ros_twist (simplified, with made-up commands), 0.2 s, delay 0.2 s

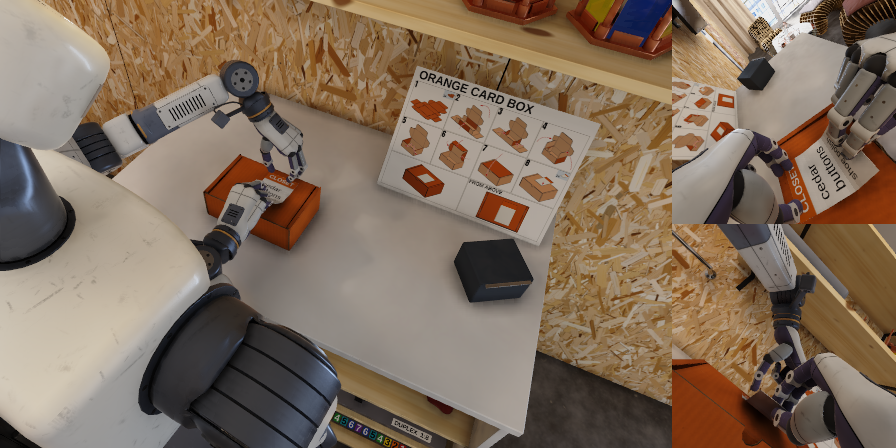R 487 109 108, 84 4 -54, 53 12 84, 0, tips 16 40 123, 24 52 125, 6 51 125, -10 43 56, -22 42 51. L 579 117 104, 0 2 -100, -11 99 2, 35, tips 15 -22 124, 23 -72 125, 6 -72 125, -10 -40 66, -21 -39 60. Base. Camera -32 -313 823, 58 27 -77, 50 -86 8

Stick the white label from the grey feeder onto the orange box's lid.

right_twist: {linear: {x: 0.000, y: 0.000, z: 0.000}, angular: {x: 0.00, y: 0.00, z: 0.00}}
right_gripper: {position: 0.000}
right_thumb: {thumb_x: 0.000, thumb_y: 0.000, thumb_z: 0.000}
right_index: {index_x: -0.005, index_y: -0.005, index_z: -0.002}
right_middle: {middle_x: 0.003, middle_y: 0.008, middle_z: 0.001}
right_ring: {ring_x: 0.000, ring_y: 0.000, ring_z: 0.000}
right_little: {little_x: 0.000, little_y: 0.000, little_z: 0.000}
left_twist: {linear: {x: -0.001, y: 0.001, z: -0.025}, angular: {x: 0.00, y: 0.00, z: 0.00}}
left_gripper: {position: 0.035}
left_thumb: {thumb_x: 0.000, thumb_y: 0.000, thumb_z: 0.000}
left_index: {index_x: 0.000, index_y: 0.000, index_z: 0.000}
left_middle: {middle_x: 0.000, middle_y: 0.000, middle_z: 0.000}
left_ring: {ring_x: 0.000, ring_y: 0.000, ring_z: 0.000}
left_little: {little_x: 0.000, little_y: 0.000, little_z: 0.000}
cmd_vel: {linear: {x: 0.000, y: 0.000}, angular: {z: 0.00}}
